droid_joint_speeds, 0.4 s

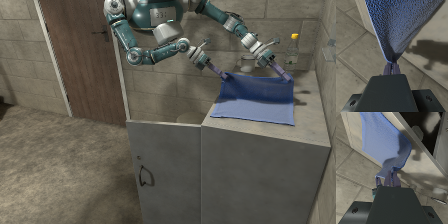R joints 27 -7 -57 88 16 -57 157, 349 191 1020, 43 66 -61, -90 24 -37, 3. L joints 34 52 -45 84 13 -51 -63, 506 399 1019, 73 33 -59, -68 37 -63, 3. Torso joints 694. Camera 1237 -397 1435, -82 29 -49, 36 93 -7

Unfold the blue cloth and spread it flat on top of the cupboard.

[-0.19, -0.18, -0.19, -0.63, 0.09, 0.59, -0.13, 1.00, -0.21, 0.12, -0.09, -0.25, 0.18, 0.24, -0.10, 1.00, 0.001]
